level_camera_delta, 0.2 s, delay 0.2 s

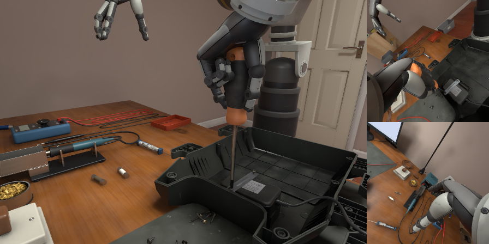R -127 -27 538, 0 100 0, -77 0 -63, 81, tips 13 -10 103, 18 89 104, 3 90 105, -11 90 102, -24 88 86. L 74 68 305, 14 99 2, 56 -7 -83, 19, tips 13 -23 104, 20 -54 104, 5 -56 103, -9 -36 47, -18 -35 43. Camera 254, 0 30 95, 100 -1 0

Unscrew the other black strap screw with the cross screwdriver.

R499501499500500500500 L505524501500500499485t503479493i498507499m500507498r500500500l500500500
